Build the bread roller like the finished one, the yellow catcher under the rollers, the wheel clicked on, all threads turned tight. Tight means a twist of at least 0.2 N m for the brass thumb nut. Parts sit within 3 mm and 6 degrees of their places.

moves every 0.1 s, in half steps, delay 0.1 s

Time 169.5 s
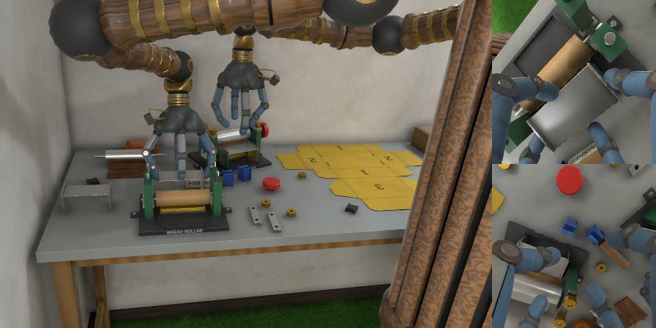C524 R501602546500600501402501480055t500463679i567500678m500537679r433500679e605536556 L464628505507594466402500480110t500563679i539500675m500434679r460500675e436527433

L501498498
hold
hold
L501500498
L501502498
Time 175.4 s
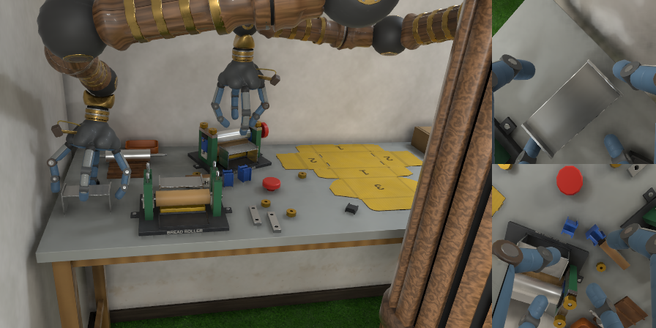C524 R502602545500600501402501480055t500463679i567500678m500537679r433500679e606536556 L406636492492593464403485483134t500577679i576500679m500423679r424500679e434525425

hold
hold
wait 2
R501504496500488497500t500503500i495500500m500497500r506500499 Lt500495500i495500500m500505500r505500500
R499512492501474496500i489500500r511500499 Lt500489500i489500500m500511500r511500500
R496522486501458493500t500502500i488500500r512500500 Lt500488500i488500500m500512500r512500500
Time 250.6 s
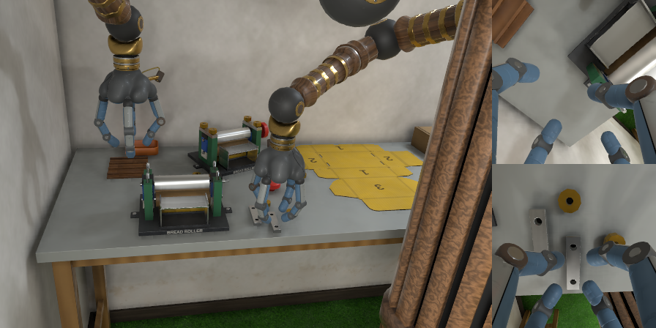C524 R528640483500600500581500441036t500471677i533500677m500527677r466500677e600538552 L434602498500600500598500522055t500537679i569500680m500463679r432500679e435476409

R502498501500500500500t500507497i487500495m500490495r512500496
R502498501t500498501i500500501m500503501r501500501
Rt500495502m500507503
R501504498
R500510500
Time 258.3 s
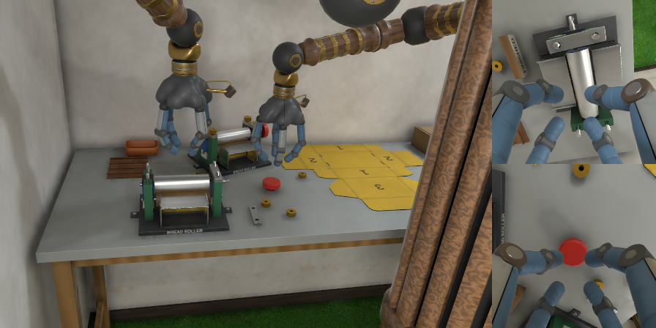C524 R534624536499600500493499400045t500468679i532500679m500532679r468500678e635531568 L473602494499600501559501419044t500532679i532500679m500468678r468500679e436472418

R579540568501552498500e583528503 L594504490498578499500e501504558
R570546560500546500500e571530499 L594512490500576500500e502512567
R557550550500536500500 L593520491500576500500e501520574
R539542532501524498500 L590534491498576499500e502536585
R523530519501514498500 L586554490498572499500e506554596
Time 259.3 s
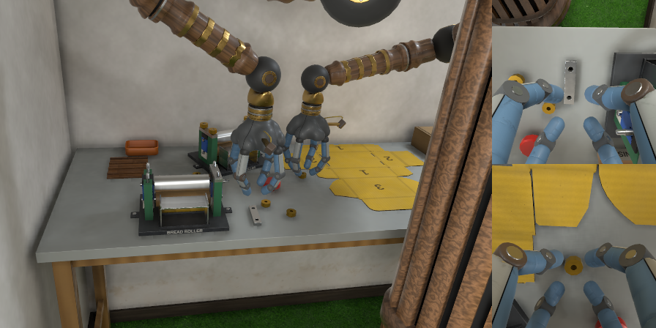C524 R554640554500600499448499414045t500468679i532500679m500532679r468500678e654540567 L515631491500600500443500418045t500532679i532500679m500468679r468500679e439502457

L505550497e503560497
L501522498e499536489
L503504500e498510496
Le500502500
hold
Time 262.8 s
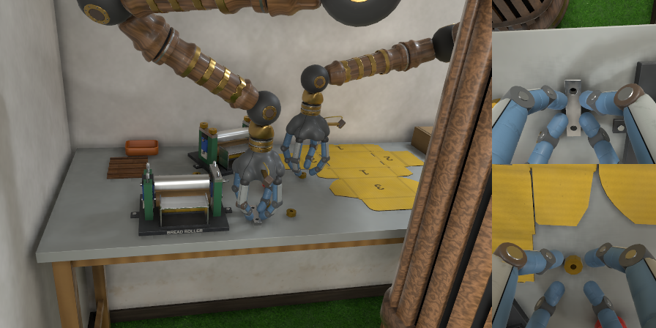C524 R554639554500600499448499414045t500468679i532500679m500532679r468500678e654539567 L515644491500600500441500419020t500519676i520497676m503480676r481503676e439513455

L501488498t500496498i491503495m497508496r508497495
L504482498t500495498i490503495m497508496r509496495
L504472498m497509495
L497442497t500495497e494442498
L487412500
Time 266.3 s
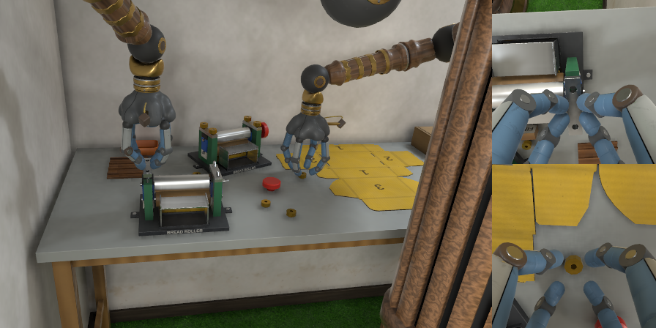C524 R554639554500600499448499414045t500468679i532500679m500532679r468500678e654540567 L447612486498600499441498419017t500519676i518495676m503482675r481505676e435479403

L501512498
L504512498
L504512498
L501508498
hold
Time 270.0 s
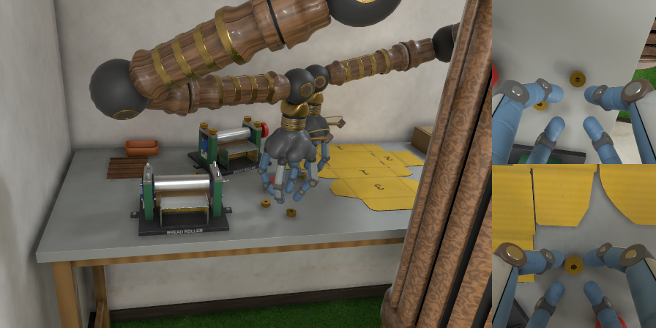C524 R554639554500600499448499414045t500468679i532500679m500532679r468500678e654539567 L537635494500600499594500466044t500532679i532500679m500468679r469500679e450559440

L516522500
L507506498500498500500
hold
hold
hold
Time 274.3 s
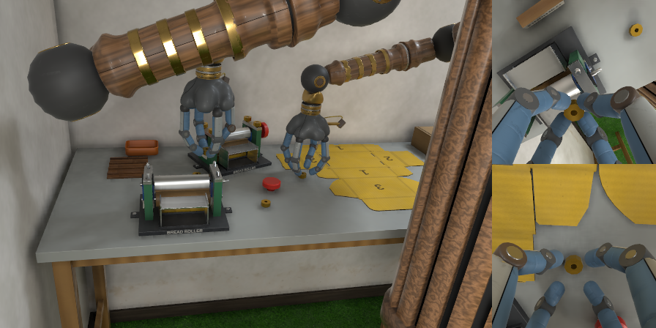C524 R554639554500600499448499414045t500468679i532500679m500532679r468500678e654540567 L476603493501600500585499553019t500519678i519500678m500481678r481500678e441540395

L382506499500456503500e507498469
L393506497502460501500i478501487r524499486e507500479
L406504498502464501500e503500487
L432502498500472503500
L457502498500482503500
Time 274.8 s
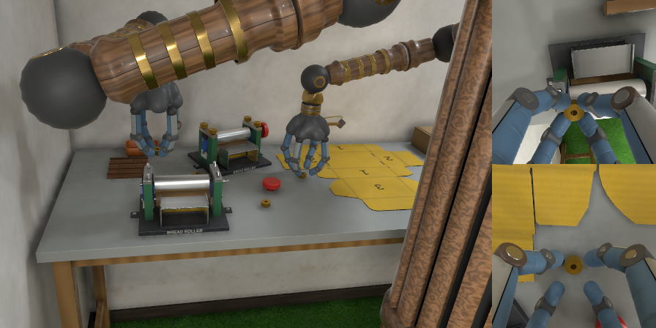C524 R554639554500600499448499414045t500468679i532500679m500532679r468500678e654540567 L448604492501600500561499579019t500519678i519500678m500481678r481500678e443540388

L482500500500492503500
Lt500490495i485501492m500517491r517499491
hold
L504498498
hold
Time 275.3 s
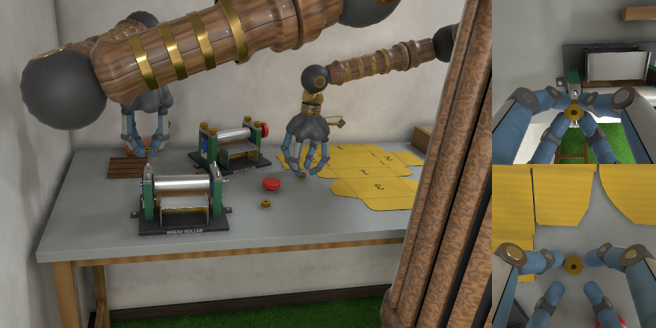C524 R554639554500600499448499414045t500468679i532500679m500532679r468500678e654540567 L445605493500600500558500582019t500520678i519501678m500480678r480500678e443540388

hold
hold
L506498499
hold
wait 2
L500508500
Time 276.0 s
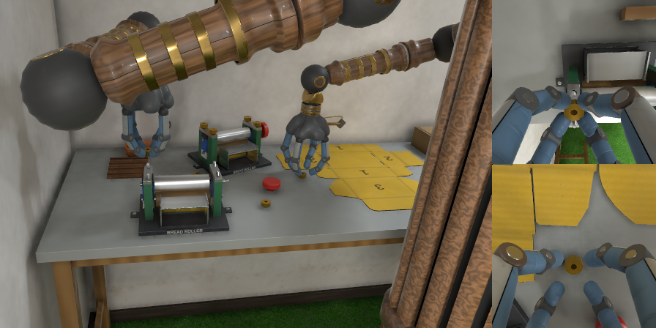C524 R554639554500600499448499414045t500468679i532500679m500532679r468500678e654540567 L445605493500600500558500582019t500520678i519501678m500481678r480500678e443540388

L500520503
L502520501
L501512498
L501508498
L503506500
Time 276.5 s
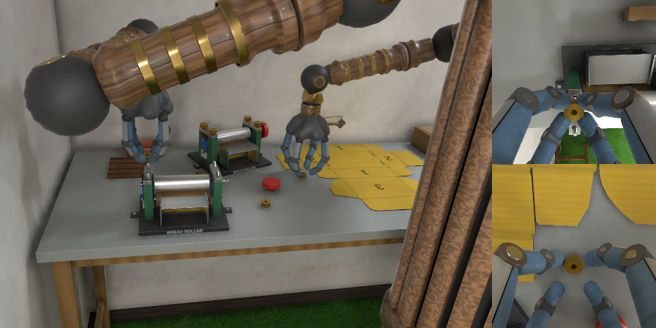C524 R554639554500600499448499414045t500468679i532500679m500532679r468500678e654540567 L445609493500600500558500582019t500520678i519501678m500481678r480500678e444543388

L503504500
L503504500
L503510497e499500504
L503514497
L503514497t500487493i483500490m499518490r519500489
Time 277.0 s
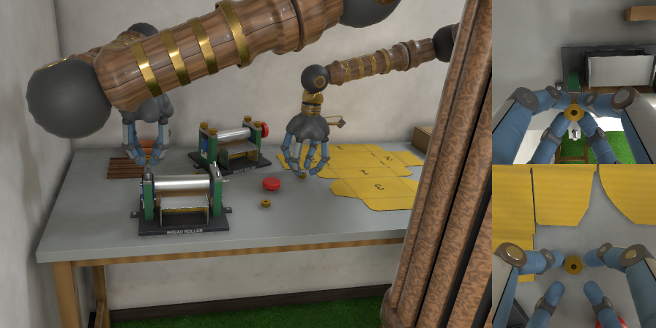C524 R554639554499600499448499414045t500468679i532500679m500532679r468500678e654540567 L445612493500600500558500582019t500520678i520501678m500481678r481500678e444543388

L503508500t500489493i485500491m499516491r517500490
Lt500489494i485500492
Lt500487493i483501490m499519489r520500488
Lt500485492i479501488m499522487r523500486
Lt500484491i478501487m499523486r524500485
hold
L503498500500506500500
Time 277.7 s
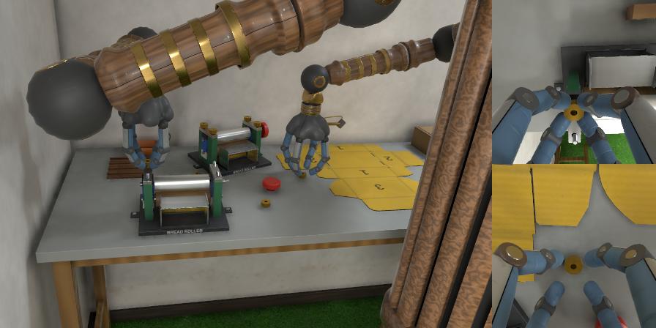C524 R554639554500600499448499414045t500468679i532500679m500532679r468500678e654540567 L445613493500600500558500582019t500519678i519500678m500481678r481500678e444544388

L503498500500516500500
L503498500500550500500
L503498500500584500500e484460507
L503498500500596500500
L503498500502596501500e482454509
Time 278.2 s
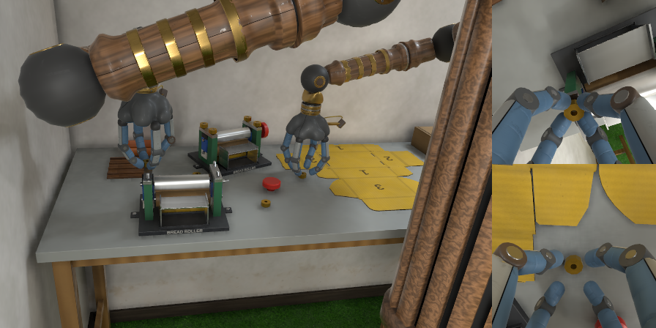C524 R554639554500600499448499414045t500468679i532500679m500532679r468500678e654539567 L445613493500600500592500539019t500519678i519500678m499481678r481500678e442537389

L503498500502596501500
L503498500500596500500
L502498501500596500500e487462513
L502498501500596500500
L503498500500596500500
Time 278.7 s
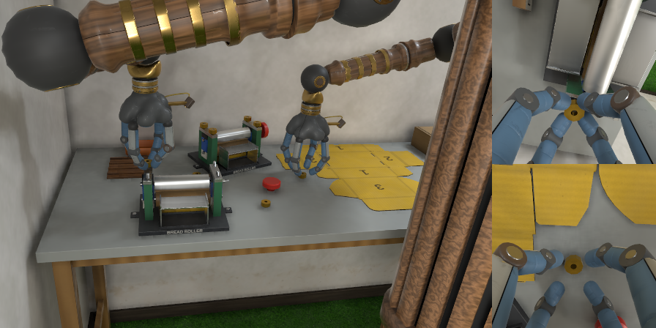C524 R554639554500600499448499414045t500468679i532500679m500532679r468500678e654539567 L445613493500600500587500451019t500519678i519500678m499481678r480501678e438526390

L503498500500596500500m502523486e490466512
L503498500500596500500
L503498500500596500500
L503498500500596500500e491468514
L503498500500596500500
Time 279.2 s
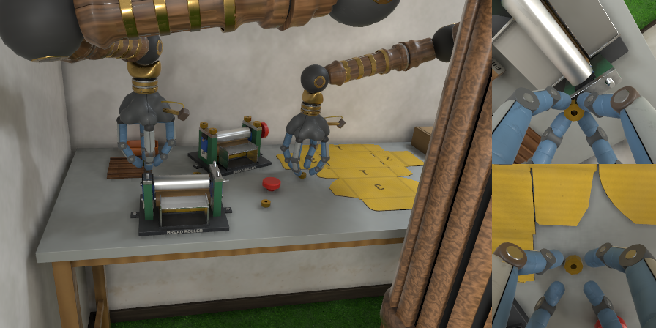C524 R554639554500600499448499414045t500468679i532500679m500532679r468500678e654540567 L445613493500600500513500401019t500519678i519500678m499481678r481501678e436516392

L503498500500596500500
L502498501500596500500e494474513
L502498501500596500500
L503498500500596500500e494474516
L503498500502596501500
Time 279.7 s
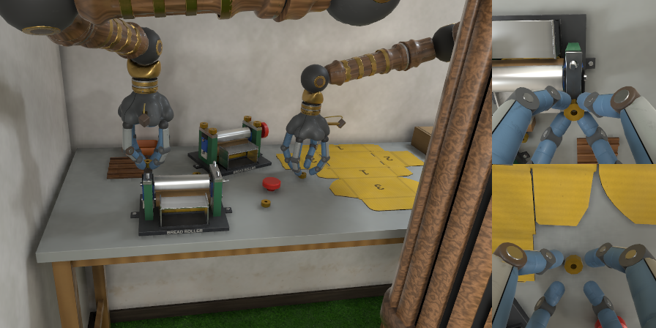C524 R554639554500600499448499414045t500468679i532500679m500532679r468500678e654539567 L445613493500600500429500429019t500519678i519501678m500481678r481501678e434508395

L503498500502596501500e497478513
L503498500500596500500
L503498500500596500500
L503498500500596500500e496478515
L503498500500596500500
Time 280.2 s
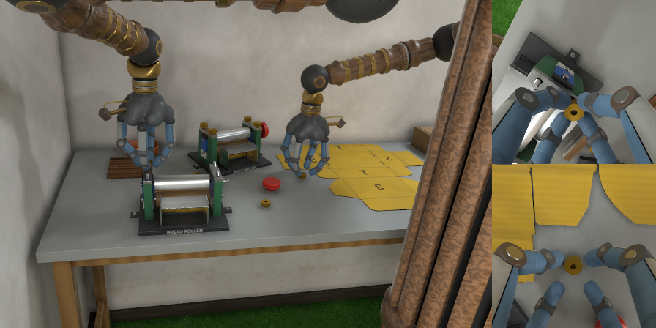C524 R554640554500600499448499414045t500468679i532500679m500532679r468500678e654539567 L445613493500600500401500513019t500519678i519501678m500481678r481500678e434502397

L503498500500596500500
L503498500500596500500e497482516
L503498500502596501500
L503498500502596501500
L503498500500596500500
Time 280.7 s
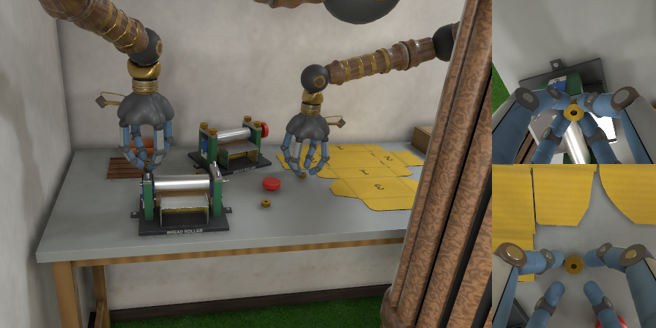C524 R554639554500600499448499414045t500468679i532500679m500532679r468500678e654539567 L445613493500600500450500587019t500519678i519500678m500481678r481500678e433497400

L502498501500596500500t499484491i478502487m500523487r523499486e499484514
L503498500500582500500
L503498500500544500500
hold
hold
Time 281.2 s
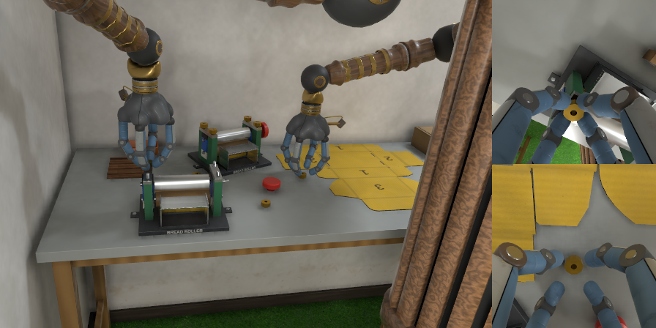C524 R554639554500600499448499414045t500468679i532500679m500532679r468500678e654539567 L445613493500600500505500600019t500519678i519500678m500480678r481500678e433494401

Lt499487492i481502489m500520488r520500488
Lt500494497i492501496m500509496r509500496
L503498500500494500500t500501500i501500500m500499500r499500500
L503498500500482500500t500501500
L503500500500452500500t500502500i501500500m500499500r499500500e499510502
L501500498500420500500t500502500i501500500m499499500r498501500
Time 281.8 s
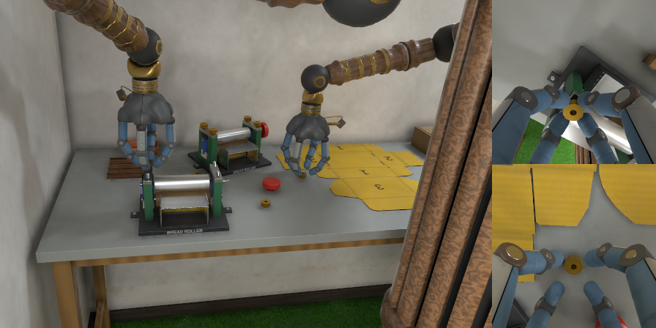C524 R554639554500600499448499414045t500468679i532500679m500532679r468500678e654540567 L445613493500600500487500599023t500521678i522500678m501478679r479499679e433494401

L501500498500406500500t500504499i504500499m499497499r496501499
L503498500502406501500t500503500m499497499r496501499e500520497
L503498500502406501500i503500499m499497499
L504498498500404500500i502500500m500498500e500520500
L503498497500404500500t500501501i501500501r499500501
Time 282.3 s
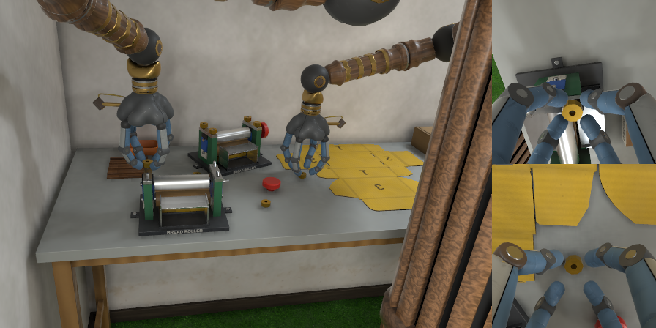C524 R554640554500600499448499414045t500468679i532500679m500532679r468500678e654539567 L445614493500600500414500551031t500525678i526501677m500474678r474500678e434500398

L501496498500406500500t500502501r499500501
L503498500500406500500e500520500
L504500498500406500500m500499501
L504498498500406500500
L503498500500406500500i500499500e501526498
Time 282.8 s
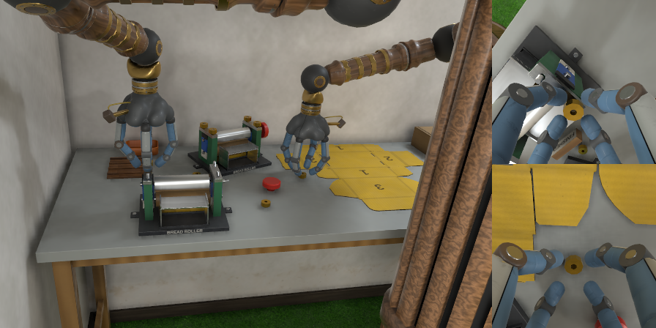C524 R554639554500600499448499414045t500468679i532500679m500532679r468500678e654540567 L445613493500600500407500464034t500526679i526501678m500473679r473500679e434506395

L503498500500406500500
L501498498500406500500
L501498498500404500500e503526497
L501498498500404500500
L504498498500406500500
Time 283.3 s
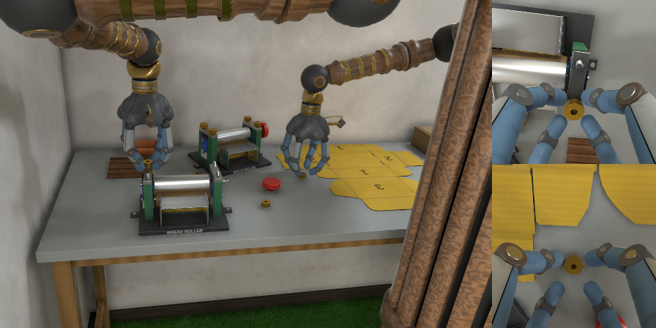C524 R554639554500600499448499414045t500468679i532500679m500532679r468500678e654539567 L445613493500600500471500404034t500526679i526500678m500473679r473500679e435512393

L504498498500406500500e504530498
L503498500500406500500
L503498500500406500500e504528498
L503498500500406500500
L501498498500406500500
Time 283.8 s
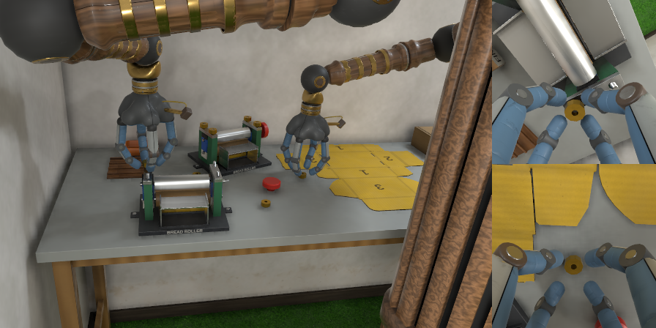C524 R554639554500600499448499414045t500468679i532500679m500532679r468500678e654540567 L445613493500600500557500418034t500526679i526500678m500473679r473500679e437521391

L501498498500406500500e508538496
L504498498500406500500
L504498498500404500500e508534499
L503498500500402500500
L503498500500400500500e512540502
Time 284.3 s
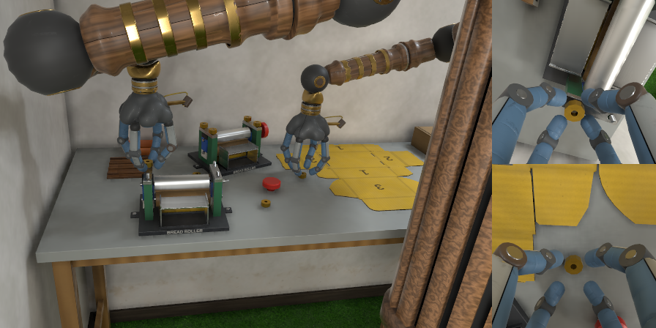C524 R554639554500600499448499414045t500468679i532500679m500532679r468500678e654539567 L445613493500600500600500496034t500526679i526500678m500473679r473500679e440531389

L503500500500400500500
L501498498499402502500e513542503
L504498498499402502500
L503498500502400501500e516544503
L504498498500400500500
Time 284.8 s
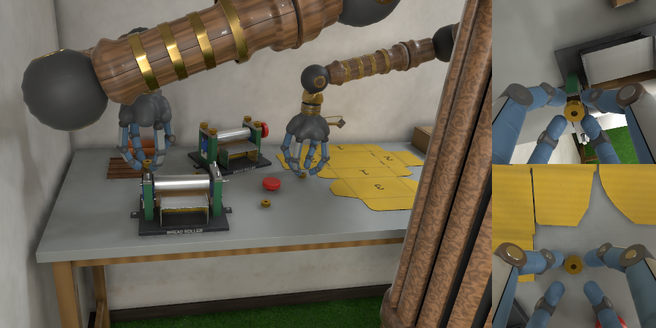C524 R554639554500600499448499414045t500468679i532500679m500532679r468500678e654540567 L445614493500600500561499579034t500526679i526500678m500473679r473500679e444543388

L501498498500420500500
L503498500499460502500
hold
hold
hold
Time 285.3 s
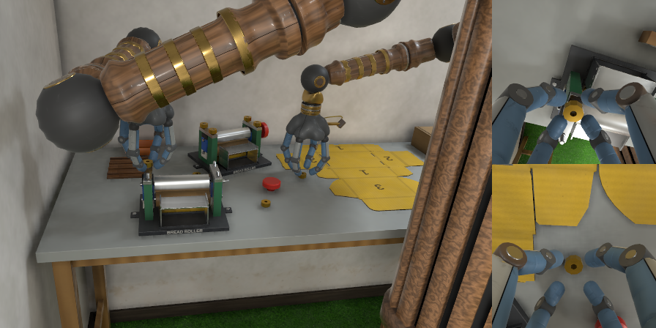C524 R554639554500600499448499414045t500468679i532500679m500532679r468500678e654540567 L445613493500600500529500596034t500526679i526500678m500473679r473500679e446549389

L503498497t500495500i496500501m500506500r505500501
Lr505500501
L501498498500506500500t500494500i495500500m500506500r506500500e496492502
L503498500500518500500t500494499i494500499m500506499r507500499e493486502
L503498500500550500500t500499499i494500499m500501499r502500499
L503498500500582500500t500496498i495501498m501507497r507500497e482462503
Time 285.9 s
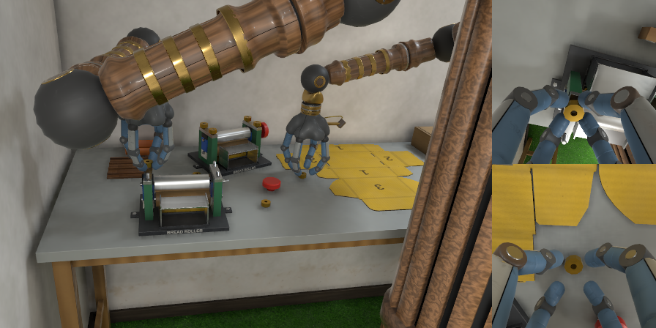C524 R554639554500600499448499414045t500468679i532500679m500532679r468500678e654539567 L445613493500600500539500592024t500521680i522499680m499478680r478500680e445545389

L503498500500596500500t500490494i486501492m501516491r516500491
L503498500500598500500t500483491i478501486m501525486r525499485e481456505
L503498500501600498500t500482490i476501485m501527484r527499483
L501496498501600498500m501526485e484456507
L501496498502600501500r526498484
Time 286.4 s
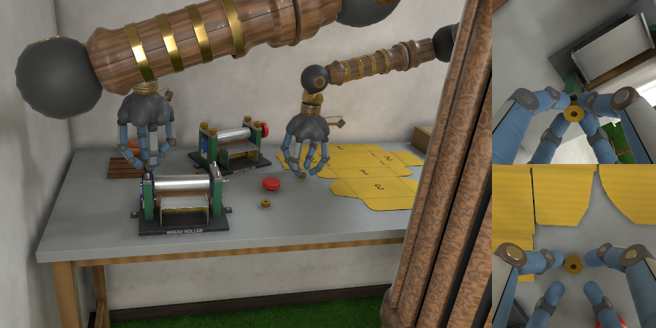C524 R554639554500600499448499414045t500468679i532500679m500532679r468500678e654540567 L445614493500600500597500525021t500519678i519499678m499479679r479501679e440533389

L501496498502600501500e487458510
L501496498500598500500
L500496500500596500500e487460513
L502496501500594500500
L502496501500594500500
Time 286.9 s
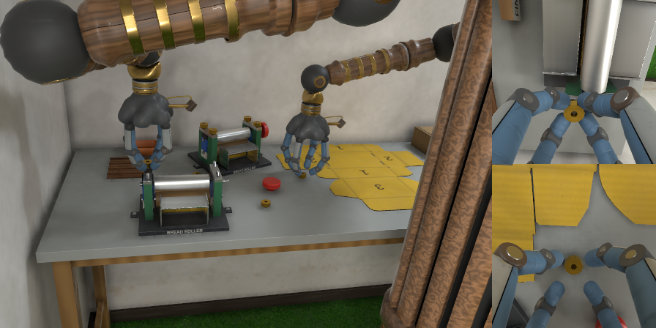C524 R554639554500600499448499414045t500468679i532500679m500532679r468500678e654540567 L445614493500600500577500436021t500520679i520500678m499480679r479501679e437522391

L500496500500594500500e491468514
L502496501500594500500
L502496501502596501500
L502494501502596501500e493468512
L502494501500594500500m501524485r526496484
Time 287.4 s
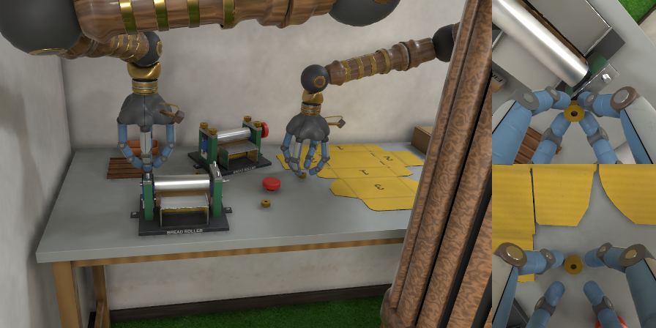C524 R554639554500600499448499414045t500468679i532500679m500532679r468500678e654540567 L445614493500600500498500400021t500520679i520500678m499480679r479501679e435514393

L502496501500594500500
L502496501500594500500e494474516
L502494501502596501500
L502494501502596501500
L504494501500594500500e496476515
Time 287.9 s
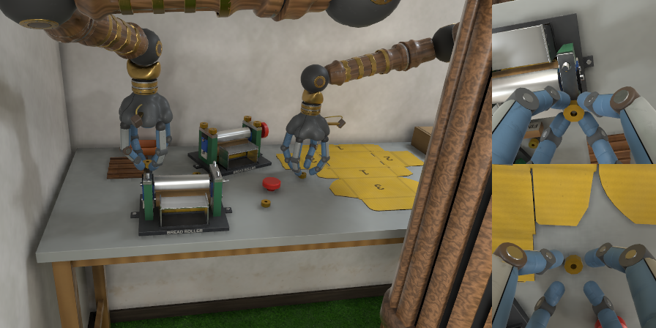C524 R554639554500600499448499414045t500468679i532500679m500532679r468500678e654540567 L445614493500600500420500440021t500520679i520500679m500479679r480501679e434507395

L504494501500594500500
L504494501500594500500
L504494501502596501500e497480513
L503494500502596501500
L503494500500594500500
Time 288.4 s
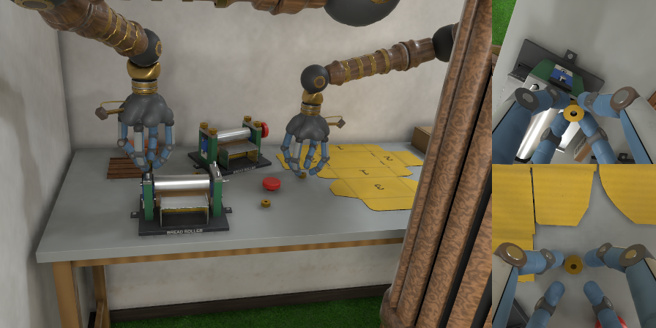C524 R554639554500600499448499414045t500468679i532500679m500532679r468500678e654539567 L445614493500600500406500535021t500520679i520500678m500479679r480500679e434500398

L504494501500594500500e498480519
L503494500500594500500
L503494500500596500500
L503494500500596500500e499484514
L504494498500594500500
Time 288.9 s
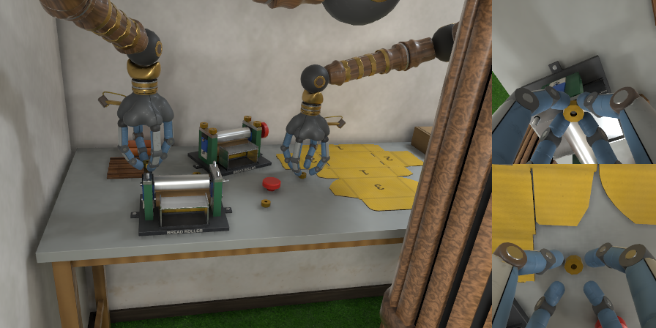C524 R554640554500600499448499414045t500468679i532500679m500532679r468500678e654539567 L445614493500600500461500592021t500519678i520500678m500479679r480500679e433495401

L504494498500576500500
L503494500501538498500
L503494500503510500500
Lt500486492i479501487m500523487r523497487
Lt500489494i483501490m500519490r518497490
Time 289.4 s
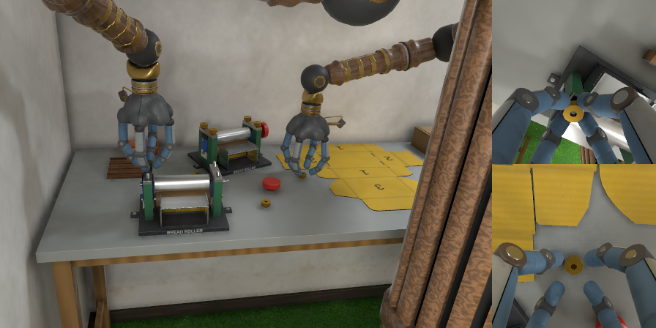C524 R554639554500600499448499414045t500468679i532500679m500532679r468500678e654539567 L445614493500600501505499600021t500519678i520499678m500479679r480500679e433494401

Lt500494497i490501495m500511495r510498495
Lt500499500i499500500m500501500r501500500
L504494498500498500500t500501500i501500500m500499500r499500500
L503496497500492500500t500501499m500499499r499500499
L501498498500472500500t500502499i501500499m500499499r499500499e499502507
L501498498500438500500t500502499i502500499m500498499r498500499
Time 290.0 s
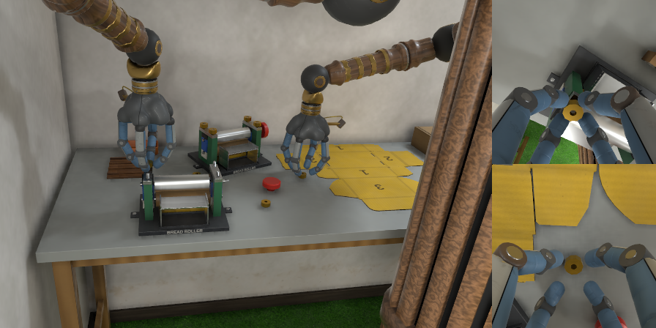C524 R554639554500600499448499414045t500468679i532500679m500532679r468500678e654539567 L445614493500600501499499600026t500521679i522499679m500476680r477500679e433494401

L504496498500414500500t500505500i505500499m500496499r496500499
L504498498500406500500i504500500m500497500r496500500e500520497
L503498500500406500500
L503498500500406500500
L503498500500404500500e499516502
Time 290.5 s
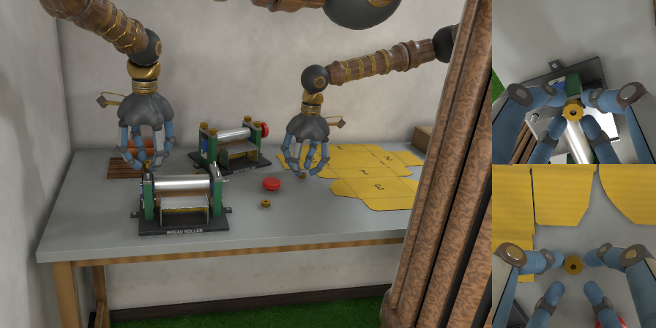C524 R554639554500600499448499414045t500468679i532500679m500532679r468500678e654540568 L445613493500600501426500567034t500526678i526499678m500473679r474500679e434499398

L503498497498404499500m500501500
L503498497500406500500i500501500
L504500498500406500500
L503496500500406500500e500522500
L503498500500406500500
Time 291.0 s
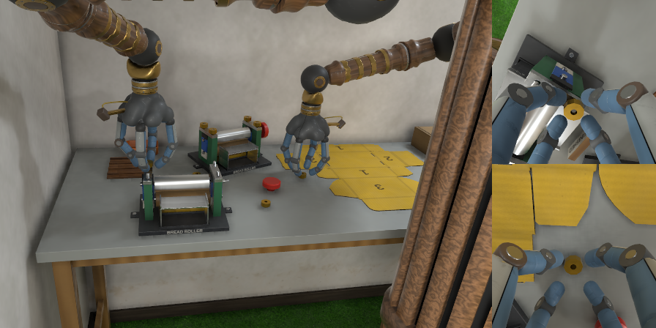C524 R554639554500600499448499414045t500468679i532500679m500532679r468500678e654540567 L445613493500600501401500483033t500526678i526500678m500473679r473500679e434504396

L503498500500406500500
L501496498500404500500e502520501
L503500497500404500500
L501498498500406500500
L503498500500406500500
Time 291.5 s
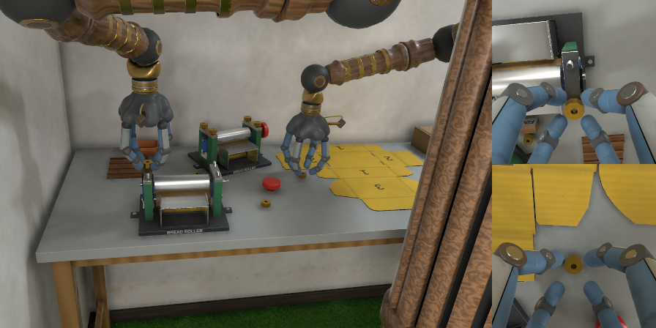C524 R554639554500600499448499414045t500468679i532500679m500532679r468500678e654540567 L445613493500600501453500412033t500526678i526500678m500474679r473500679e435511393

L503498500500406500500e504530498
L503498500500406500500
L503498500500406500500e504528498
L504500498500404500500
L501498498500404500500
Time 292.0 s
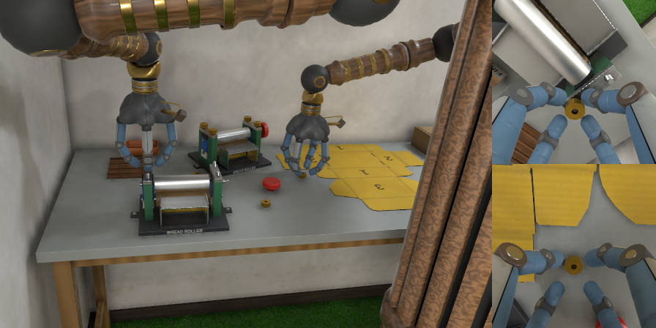C524 R554640554500600499448499414045t500468679i532500679m500532679r468500678e654539567 L445614493500600500540500409033t500526678i526500678m500474679r473500679e436519391

L501498498500406500500e506530499
L504498498500406500500
L504496498500406500500
L503498500500406500500e508538499
L503498500500404500500
